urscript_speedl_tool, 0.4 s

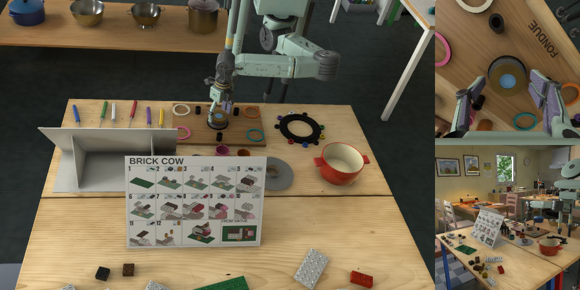R 104 1074 1235, -1 100 0, 66 0 75, 84. Base. Camera 1139, 7 71 70, 100 -9 0

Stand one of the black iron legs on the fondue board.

speedl(in_tool([-0.041, -0.046, -0.143, 0.00, 0.00, 0.00]), a=5)
rq_move(76)
set_base([0.000, 0.000, 0.000])
